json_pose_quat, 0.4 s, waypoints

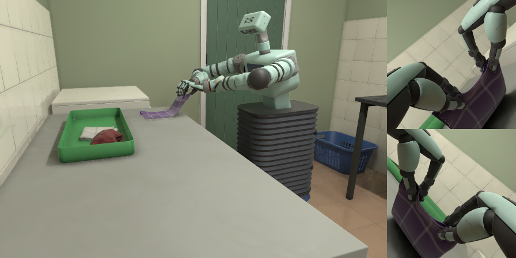R 589 -50 99, 61 28 -74, 67 31 67, 0, tips 13 30 106, 18 41 105, 2 40 106. L 589 26 99, 61 -28 -74, -67 31 -67, 0, tips 15 -31 106, 19 -43 106, 3 -38 106. Base. Camera 1030 1446 346, -32 -91 -28, -94 33 0
{"right": {"position": [0.589, -0.050, 0.099], "rotation": [0.195, 0.503, 0.786, 0.304], "gripper": 0.000, "thumb": [0.013, 0.030, 0.106], "index": [0.018, 0.041, 0.105], "middle": [0.002, 0.040, 0.106]}, "left": {"position": [0.589, 0.026, 0.099], "rotation": [0.193, -0.501, 0.787, -0.304], "gripper": 0.000, "thumb": [0.015, -0.031, 0.106], "index": [0.019, -0.043, 0.106], "middle": [0.003, -0.038, 0.106]}, "base": [0.000, 0.000, 0.000]}

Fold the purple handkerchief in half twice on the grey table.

{"right": {"position": [0.587, -0.051, 0.197], "rotation": [0.129, 0.523, 0.818, 0.201], "thumb": [0.014, 0.052, 0.098], "index": [0.016, 0.030, 0.100], "middle": [0.004, 0.033, 0.103]}, "left": {"position": [0.587, 0.026, 0.198], "rotation": [0.129, -0.521, 0.820, -0.198], "thumb": [0.014, -0.053, 0.098], "index": [0.017, -0.030, 0.101], "middle": [0.004, -0.033, 0.103]}}
